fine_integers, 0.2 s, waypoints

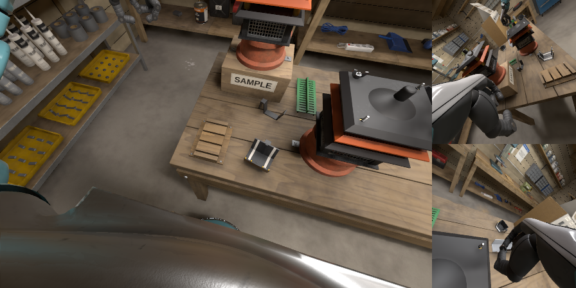R 556 -385 264, 4 -4 -100, 79 -61 5, 2, tips 18 34 106, 18 57 108, 6 45 65. L 575 334 281, 0 0 -100, -43 90 0, 15, tips 17 -26 106, 17 -68 107, 6 -44 74. Base. Camera 168 17 513, 45 13 -88, 27 -96 0
55596,-38513,26355,27681,13702,253,215,1774,3381,10623,1838,5738,10792,647,4453,6480,57534,33408,28082,-6989,30612,-19,1482,1701,-2594,10618,1747,-6797,10731,646,-4355,7428,0,0,0

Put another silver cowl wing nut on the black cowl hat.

56922,-35626,26322,28333,12157,262,0,1838,3666,10521,1882,5378,10627,647,4464,6483,57540,33427,28069,-6990,30616,-37,1478,1731,-2604,10595,1750,-6804,10726,647,-4357,7440,2,9,2
